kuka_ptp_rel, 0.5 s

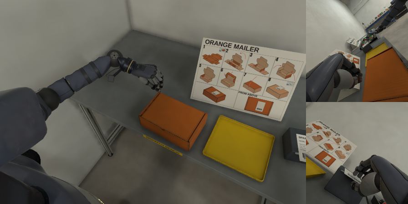R joints 24 56 -31 49 1 47 58, 624 -514 939, 76 31 -57, 53 21 82, 16, tips 15 33 124, 21 64 125, 4 66 125, -12 63 122, -27 65 110. L joints 56 37 -50 73 118 -60 -67, 612 108 1022, 10 -49 -87, -16 85 -50, 0, tips 14 -43 125, 21 -53 126, 4 -51 125, -13 -51 122, -27 -53 109. Torso joints 755. Base. Camera 111 -223 1675, 51 37 -78, 51 -86 -7

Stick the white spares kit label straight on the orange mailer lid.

R: GRIP(9.0)
R: SET_thumb({thumb_x -0.3, thumb_y 3.2, thumb_z 0.4})
R: SET_index({index_x -0.2, index_y -6.1, index_z 0.6})
R: SET_middle({middle_x 0.0, middle_y -5.8, middle_z -0.4})
R: SET_ring({ring_x 0.0, ring_y -3.9, ring_z 0.0})
R: SET_little({little_x 0.0, little_y -3.8, little_z 0.0})
